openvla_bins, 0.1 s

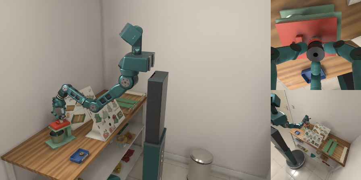R -585 206 1617, -2 93 38, 97 -7 22, 32, tips 0 -25 152, 21 12 152, -21 12 152. Base. Camera 1861, 2 -93 -37

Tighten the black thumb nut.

128 128 129 130 88 112 60 128 128 128 128 128 128 128 128 128 128 128 128
